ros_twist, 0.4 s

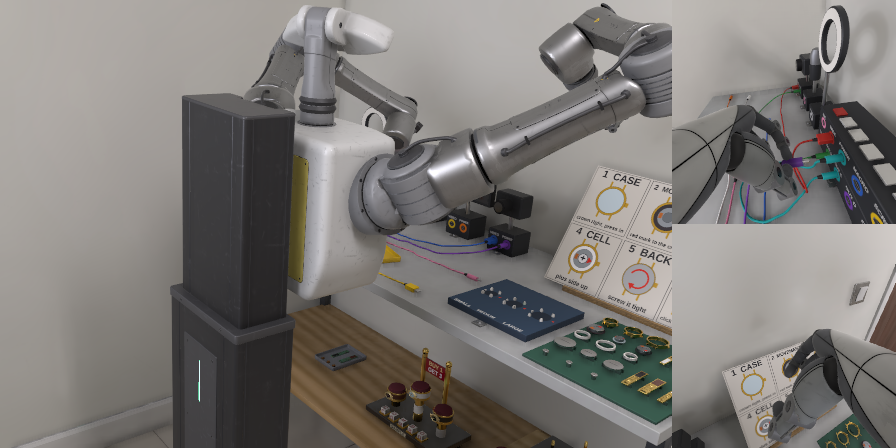R 644 -177 396, 41 41 -81, 71 -70 0, 22, tips 15 24 122, 17 77 124, 7 47 80, -11 44 71. L 660 454 119, 46 9 -88, 19 -98 0, 0, tips 18 -40 122, 25 -60 124, 7 -49 67, -11 -47 59. Base. Camera -719 -1003 655, 60 73 -32, 78 -62 6

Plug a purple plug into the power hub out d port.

right_twist: {linear: {x: 0.000, y: 0.000, z: 0.000}, angular: {x: 0.00, y: 0.00, z: 0.00}}
right_gripper: {position: 0.022}
right_thumb: {thumb_x: 0.000, thumb_y: 0.000, thumb_z: 0.000}
right_index: {index_x: 0.000, index_y: 0.000, index_z: 0.000}
right_middle: {middle_x: 0.000, middle_y: 0.000, middle_z: 0.000}
right_ring: {ring_x: 0.000, ring_y: 0.000, ring_z: 0.000}
left_twist: {linear: {x: 0.042, y: -0.050, z: -0.151}, angular: {x: 0.00, y: 0.03, z: -0.35}}
left_gripper: {position: 0.000}
left_thumb: {thumb_x: 0.007, thumb_y: -0.032, thumb_z: -0.022}
left_index: {index_x: 0.007, index_y: 0.026, index_z: -0.026}
left_middle: {middle_x: 0.000, middle_y: 0.000, middle_z: 0.000}
left_ring: {ring_x: 0.000, ring_y: 0.000, ring_z: 0.000}
cmd_vel: {linear: {x: 0.000, y: 0.000}, angular: {z: 0.000}}
